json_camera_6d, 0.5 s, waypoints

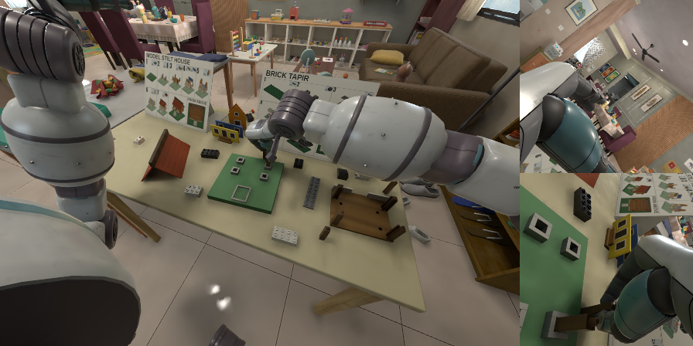R 20 -87 628, 23 35 91, -80 -47 38, 0, tips 21 45 153, 24 73 154, 9 54 90. L -370 -401 390, 31 -73 61, 94 34 -7, 119, tips 21 13 152, 30 -130 154, 6 -130 154. Base. Head 34 48. Camera 456, 0 -67 -74
{"right": {"position": [0.020, -0.087, 0.628], "rotation": [-0.558, 0.812, -0.171, -0.797, -0.467, 0.382], "gripper": 0.000, "thumb": [0.021, 0.045, 0.153], "index": [0.024, 0.073, 0.154], "middle": [0.009, 0.054, 0.090]}, "left": {"position": [-0.370, -0.401, 0.390], "rotation": [0.155, -0.598, -0.786, 0.938, 0.338, -0.073], "gripper": 0.119, "thumb": [0.021, 0.013, 0.152], "index": [0.030, -0.130, 0.154], "middle": [0.006, -0.130, 0.154]}, "base": [0.000, 0.000, 0.000], "head": [0.589, 0.831]}

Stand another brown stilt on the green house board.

{"right": {"position": [0.019, -0.096, 0.617], "rotation": [-0.552, 0.816, -0.175, -0.803, -0.462, 0.377], "gripper": 0.000, "thumb": [0.022, 0.058, 0.149], "index": [0.026, 0.062, 0.151], "middle": [0.009, 0.054, 0.084]}, "left": {"position": [-0.369, -0.401, 0.390], "rotation": [0.155, -0.598, -0.786, 0.938, 0.339, -0.073], "gripper": 0.119, "thumb": [0.021, 0.013, 0.152], "index": [0.030, -0.130, 0.154], "middle": [0.006, -0.130, 0.154]}, "base": [0.000, 0.000, 0.000], "head": [0.589, 0.831]}
